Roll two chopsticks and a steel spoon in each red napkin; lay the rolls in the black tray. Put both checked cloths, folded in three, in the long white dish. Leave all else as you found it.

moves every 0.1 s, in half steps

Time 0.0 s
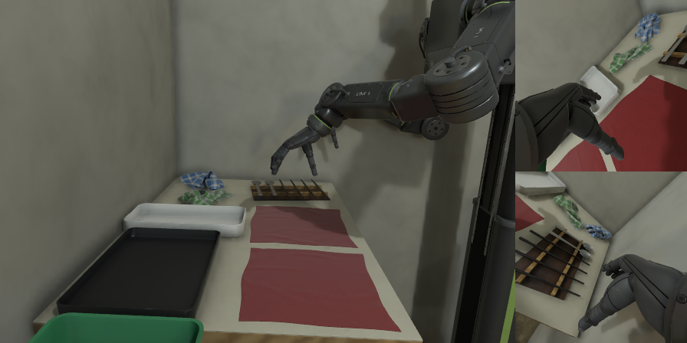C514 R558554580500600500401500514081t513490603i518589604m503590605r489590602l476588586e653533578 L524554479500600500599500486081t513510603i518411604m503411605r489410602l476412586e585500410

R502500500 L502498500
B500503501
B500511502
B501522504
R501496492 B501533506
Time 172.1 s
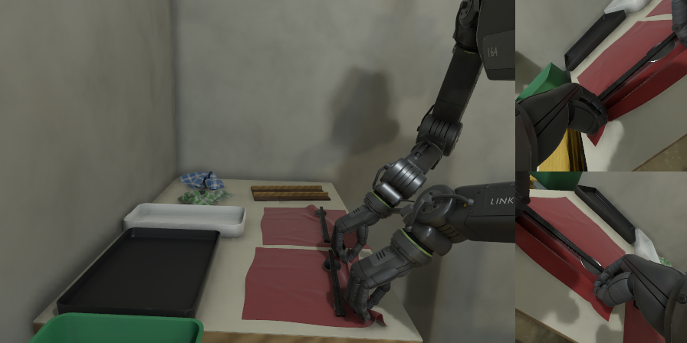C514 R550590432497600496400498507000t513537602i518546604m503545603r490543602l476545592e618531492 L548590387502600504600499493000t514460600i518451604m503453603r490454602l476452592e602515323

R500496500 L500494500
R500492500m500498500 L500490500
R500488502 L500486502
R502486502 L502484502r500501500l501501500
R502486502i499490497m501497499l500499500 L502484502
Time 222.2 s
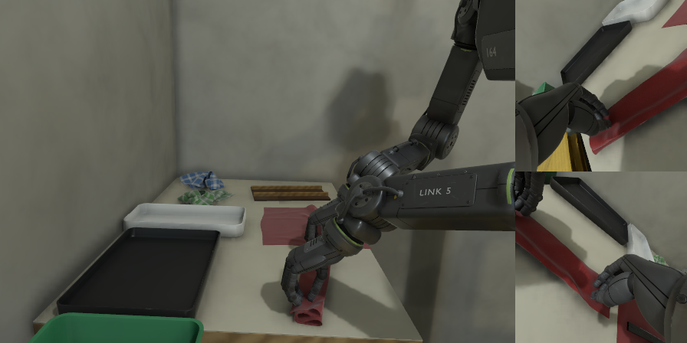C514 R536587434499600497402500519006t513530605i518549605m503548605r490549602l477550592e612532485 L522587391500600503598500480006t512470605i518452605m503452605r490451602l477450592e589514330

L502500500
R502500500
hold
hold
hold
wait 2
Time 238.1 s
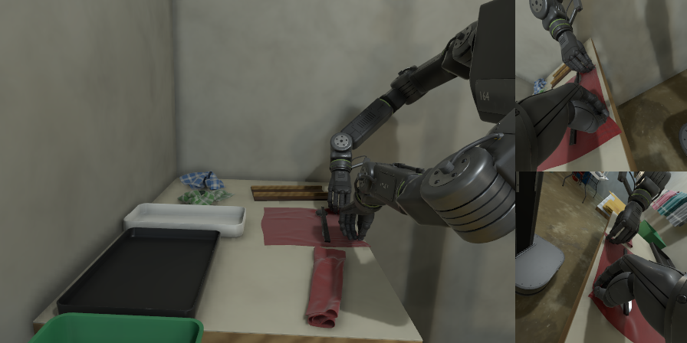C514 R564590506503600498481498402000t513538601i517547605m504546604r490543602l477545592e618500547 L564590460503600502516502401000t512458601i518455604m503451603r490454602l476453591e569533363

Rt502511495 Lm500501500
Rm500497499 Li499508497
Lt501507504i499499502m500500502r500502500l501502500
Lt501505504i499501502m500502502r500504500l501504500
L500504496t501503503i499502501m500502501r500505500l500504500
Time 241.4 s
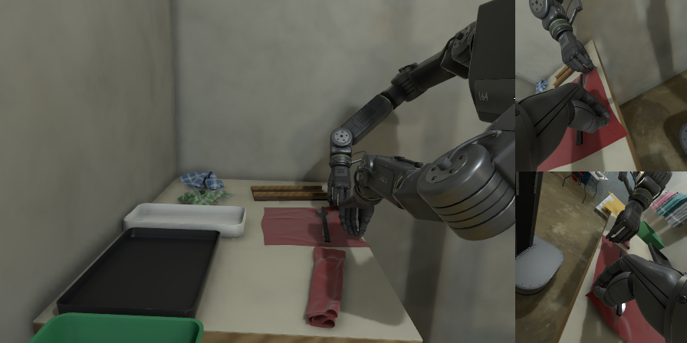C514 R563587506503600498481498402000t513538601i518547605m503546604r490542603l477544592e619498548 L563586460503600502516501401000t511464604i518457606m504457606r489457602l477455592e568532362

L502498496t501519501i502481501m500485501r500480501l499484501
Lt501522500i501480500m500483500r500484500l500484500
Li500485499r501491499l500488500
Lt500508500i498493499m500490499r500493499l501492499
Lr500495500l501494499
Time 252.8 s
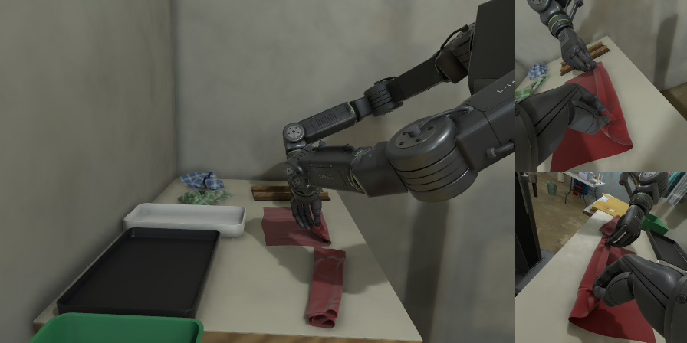C514 R539582507530595498481504402000t513538601i518547605m503545604r490542602l477544592e595510536 L538584463530595502515497401000t514462602i518451605m503455603r489457602l477455592e561524376

hold
hold
hold
R500502498 L500502496
R500506498500500502500 L500504496500500502500
R498510498 L498506498
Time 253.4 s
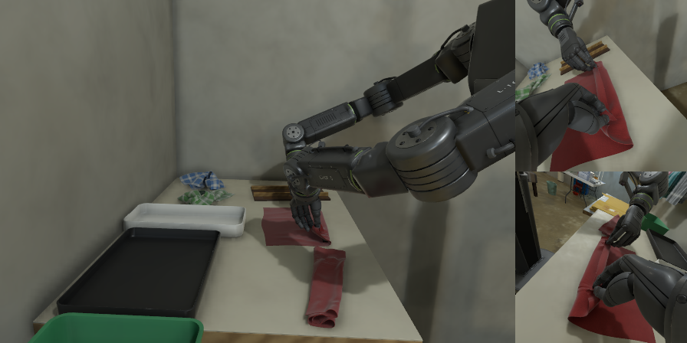C514 R539583507530595498482504402000t513538601i518547605m503545604r490542602l477544592e595510536 L538585463530595501515497401000t514462602i518451605m503455603r489457602l477455592e561524376

R498510498500502504500 L498506498500500504500
R498510498 L498508498
R498508498501500504500 L498506498500500504500
R500506498 L500504498
hold
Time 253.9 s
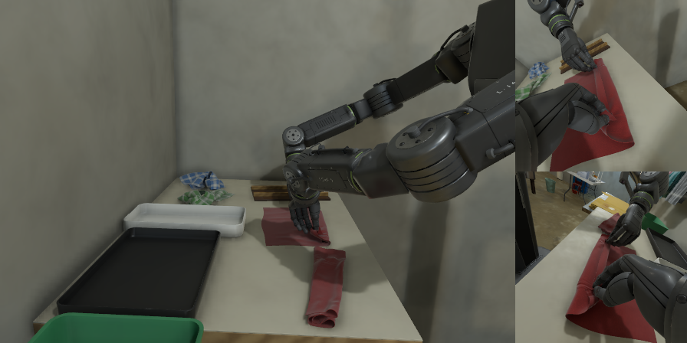C514 R538585507528596498481503402000t513538601i518547605m503545604r490542602l477544592e595511535 L537586463528596501516496401000t514462602i518451605m503455603r489457602l477455592e562525376

hold
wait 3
Lt501488494
R502496500500500502500t501506498i499493498m500499499r500502500l500502500 Lt500493497i499509497m500501500r500498500l500498500
Rt500494502i499502500m500505501r500509500l500508500 L500498496500500502500t499505501i499500499m500494502r500493500l499492501
R502496502t499490503i499504501r500507500 L501498494t498510503i500499500l499493500
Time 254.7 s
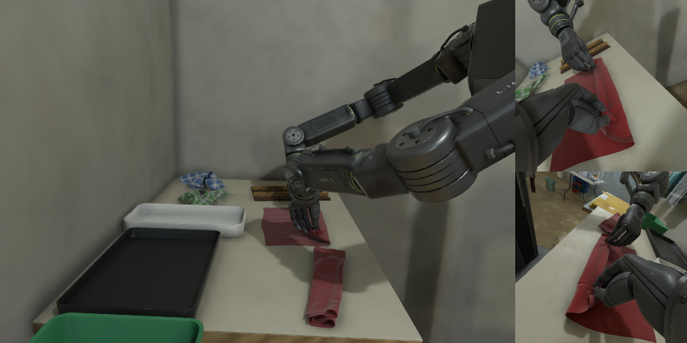C514 R538585507527596498481503402000t513536602i518548605m503548604r490547602l477548592e595511535 L537586463527596501516496401000t514464602i517451605m503452604r489453602l476451592e562525376

R502498502500500502500t500483503i500510500m500511501r500509500l500511500 L501498492501500504500t498517503i500492500m500489502r501492499l500489500
R501498504500500504500t500491502i500505501m500503501r500504500l500504500 Lt499510502i500497501m500497501r500496500l501496500
Rt500491501i500507500m500506500r500508500l500507500 L503498492t500509500i500493500m500494500r500492500l501493500
R504496502t500498500i500501500m500501500r500504500l500503500 L501498492500500502500t500501500i500499500m500499500r500497500l500499500e495494495
R504496502500500502500t500494500i500506500m500507500r500508500l500508500 Lt500505500i500494500m500494500r500492500l500494500
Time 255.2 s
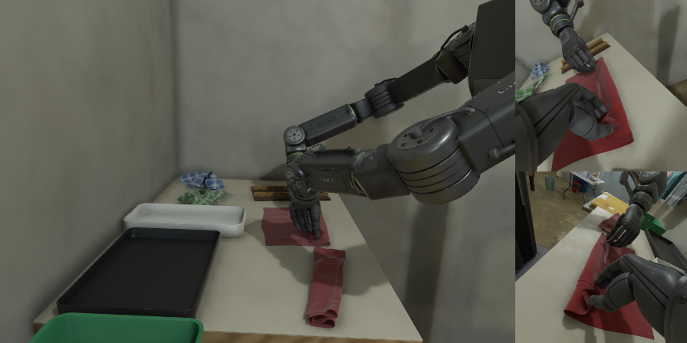C514 R538585508525597497481502402021t513522605i517556605m503556605r490556602l477558592e596511536 L536586461526597501516497401021t512477605i518444605m503444605r490445602l477442592e561525375

R503498504t500499500i500501500m500501500r500502500l500502500 L501496494500500504500t500501500i500499500m500499500r500498500l500499500
R502498502500500504500t500494500i500506500m500506500r500506500l500506500 Lt500506500i500494500m500494500r500493500l500493500
R502498502t500494500i500506500m500506500r500506500l500506499 L503498494t500507500i500494500m500493500r500493500l500493500
hold
hold
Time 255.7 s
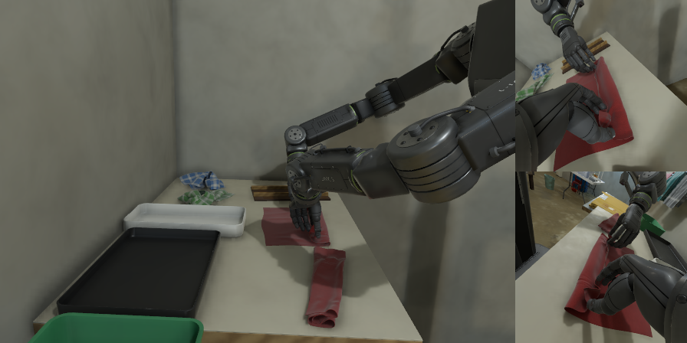C514 R538585509524597497481502402036t513515605i518564606m503564605r490564603l477566591e596511536 L536586461524597501516497401036t512485605i518436606m503436606r490435602l477434592e561524373

Rl500501500 Lr500499500
hold
hold
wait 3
R500488498502500502500 L498488498502500502500m500501500r500501500
R496478498501500504500 L496478500501500506500
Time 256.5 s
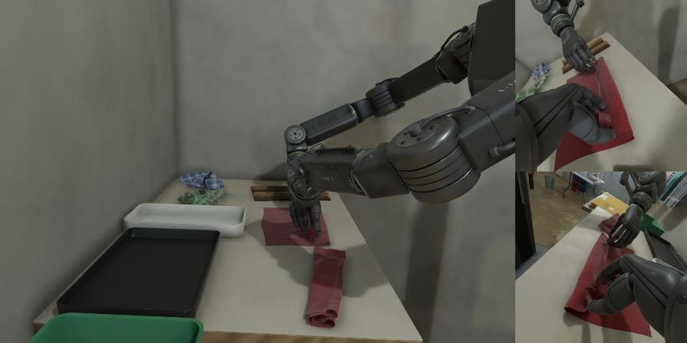C514 R538584509523597498481502402037t513514605i518564606m503564606r490565602l477567592e596511536 L536585461523597501516498401038t512486605i518436606m503435606r490435602l477433592e561524373

R492464499501500508500 L492464499501500508500
R488458499501502510500 L488456501501500512500
R480460502502506514500 L480458500500494516500
R472470501502512516500 L472466501502486518500
R472480499502522516500 L472478499500476516500
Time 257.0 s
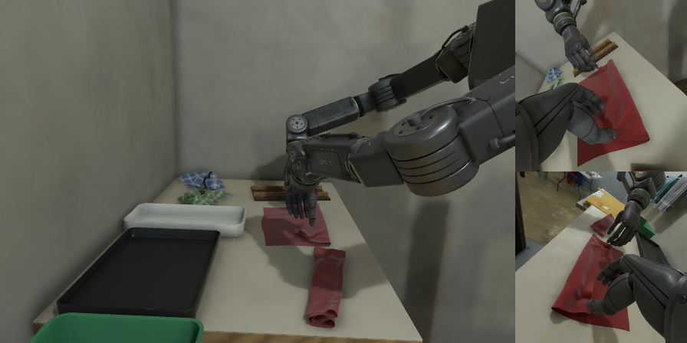C514 R533577509514599498477501403037t513514605i518564606m503564606r490565602l477567592e599507539 L531578461513599502521500402037t512486605i518436606m503436606r490436602l477433592e558521370

R474488497502530514500 L474486497500468514500
R480492496501536512500 L480490496501464512500
R485496494501538512500 L485494494501462510500
R487496494501538510500 L487494494501460508500
R487496494499538508500e517484512 L489494495501460506500
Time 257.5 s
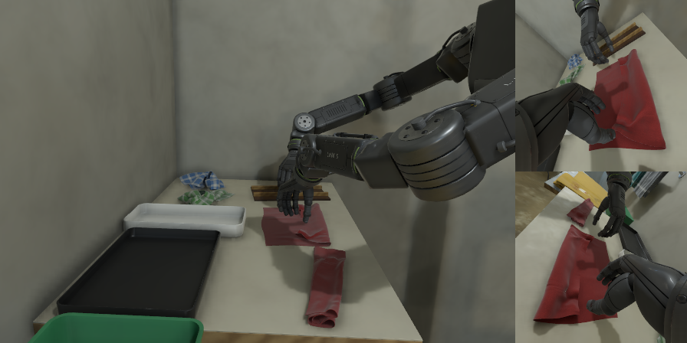C514 R529576509505600496452499412037t513514605i518564606m503564606r490565602l477567592e603506542 L526576461505600505546502411037t512486605i518436606m503436606r490436602l477433592e559522368

R489496495499540506500e513488510 L489496495503460506500
R489498493499540506500e513488510 L489496495503460506500
R489498493499540506500 L488496497501460506500
R489498493499538506500 L490496497501460504500e512516514
R487498494498538504500 L490498499501460504500
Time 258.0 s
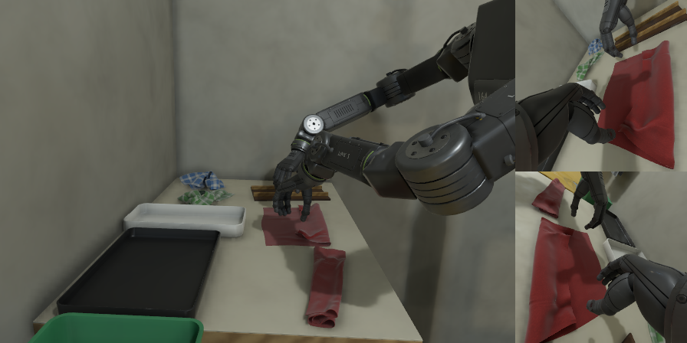C514 R525576508500600495429496430037t513514605i518564606m503564606r490565602l477567592e606503544 L524576460500600507570505429037t512486605i518436606m503436606r490436602l477433592e562526368

R485498494500540504500 L486500498500460502500
R483500494500540502500 L484502498500460502500
R483502492500540502500 L486504498500460502500
R481506492500540500500 L486506498500460500500
R481510492500540500500 L486510500500460500500
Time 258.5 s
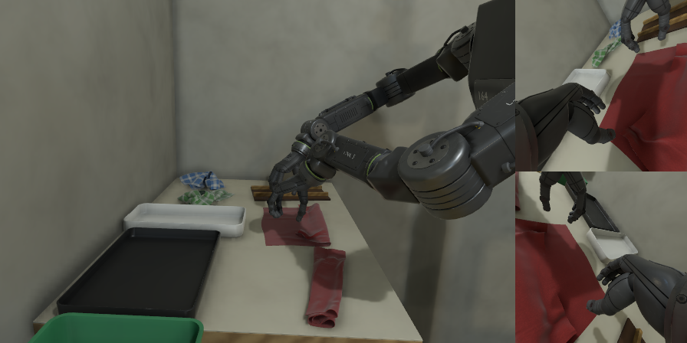C514 R521577507498600495412496454037t513514605i518564606m503564606r490565602l477567592e606502544 L520577460497600506588505452037t512486605i518436606m503436606r490436602l477433592e565529373

R481514492500540500500 L484514500498460500500
R481516492500540500500 L486516502498460500500e509504543
R481518492502540500500 L486520500498460498500e503496543
R483522494502538498500 L486522500500460498500e497486542
R483522492502536498500 L488522501500462496500e493480541
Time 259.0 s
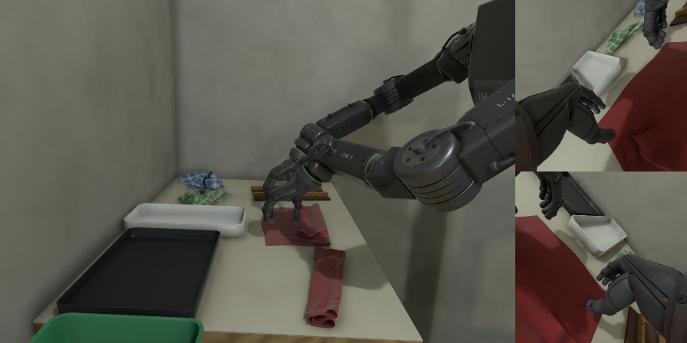C514 R517581506497600496403497478037t513514605i518564606m503564606r490565602l477567592e604508541 L517581461497600504597504477037t512486605i518436606m503436606r490436602l477433592e567530382

R485520494502534498500 L490520501500466496500e491478541
R487518494502530498500 L490518499500472498500e491482537
R489514495500524498500 L492516499500476498500e496484534
R493512495500518498500 L494512499500482498500e497486528
R497510496500514498500 L496508498500486498500e497488522
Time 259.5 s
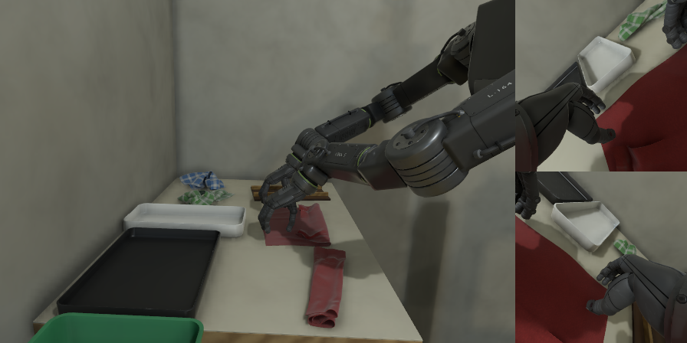C514 R514585505499600497400499499037t513514605i518564606m503564606r490565602l477567592e602514537 L514585461499600504600501499037t512486605i518436606m503436606r490436602l477433592e565526389

Le496492516
L500500498500496500500
R500498498
hold
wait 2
R502502498 L502502498
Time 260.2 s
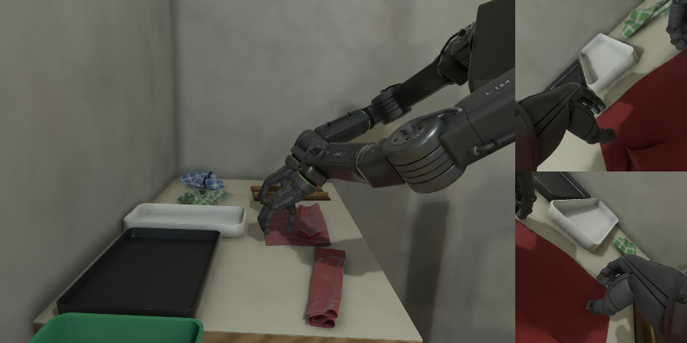C514 R514586505499600497400499502037t513514605i518564606m503564606r490565602l477567592e601515536 L514586461499600504600501502037t512486605i518436606m503436606r490436602l477433592e565525390

R500506498 L502506498e497494506
R500510498 L504512499498500500500e497490508
R500512498 L504512497e495490509
R500512496 L504512499
R500510496500500502500 L502510498
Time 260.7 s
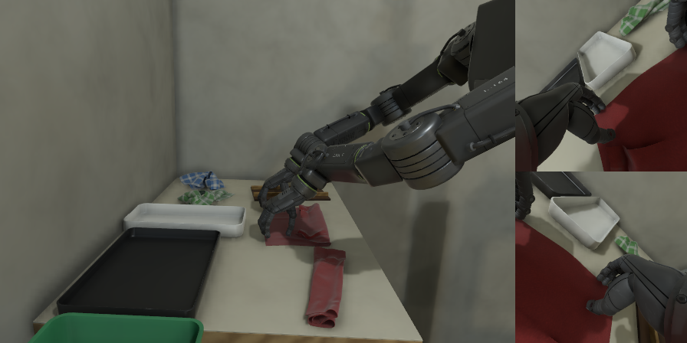C514 R513588505499600497400499502037t513514605i518564606m503564606r490565602l477567592e601516535 L514588461499600503600501502037t512486605i518436606m503436606r490436602l477433592e565524391

L502508498
R502502498
hold
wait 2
R502500498
R502502498 L502500496
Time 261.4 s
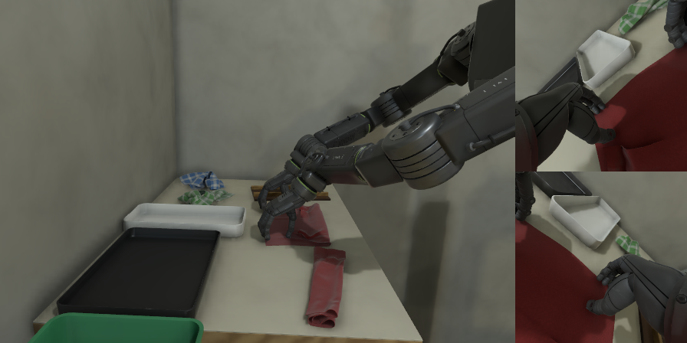C514 R513589505498600496400498502037t513514605i518564606m503564606r490565602l477567592e601517535 L514589461499600503600501502037t512486605i518436606m503436606r490436602l477433592e565524392

R502504498 L502504498
R502506498 L502506498
R502506498 L502506498
hold
Lt501500500
